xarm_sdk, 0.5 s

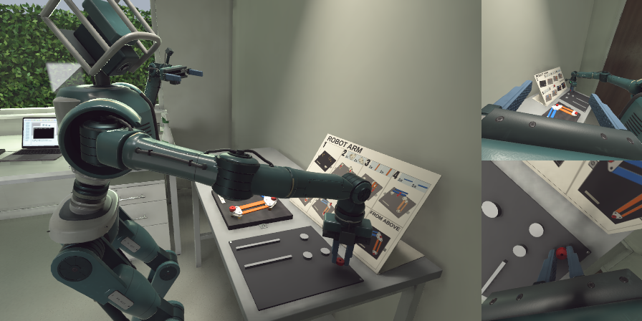R 600 -400 31, 0 0 -100, 83 -56 0, 20. L 305 277 453, 59 -81 -7, -81 -58 -12, 110. Base. Camera 170 -864 523, 28 89 -36, 96 -29 2
right.set_servo_cartesian([599.7, -400.2, 31.4, 179.9, 0.0, 56.2])
right.set_gripper_position(155)
left.set_servo_cartesian([305.1, 277.5, 453.1, -120.8, -82.2, -113.5])
left.set_gripper_position(850)
base.move(0.0, 0.0, 0.0)

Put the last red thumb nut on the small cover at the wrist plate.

right.set_servo_cartesian([586.8, -323.9, 87.3, 179.7, 0.0, 73.0])
right.set_gripper_position(4)
left.set_servo_cartesian([304.9, 277.6, 453.1, -120.7, -82.2, -113.5])
base.move(0.0, -0.1, 0.0)
